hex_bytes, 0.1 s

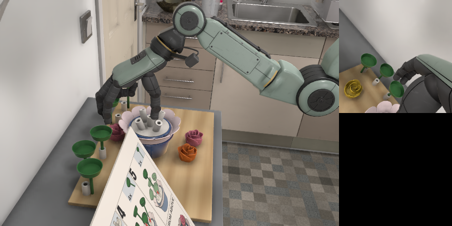R -70 446 711, -3 100 -1, -98 -3 -21, 96, tips 20 0 149, 31 114 150, 8 117 150, -13 48 79. Camera 603, 3 52 85, 100 -5 0

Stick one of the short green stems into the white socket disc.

8D48D781280C8017CB4728008008008008008008007D6800800800800
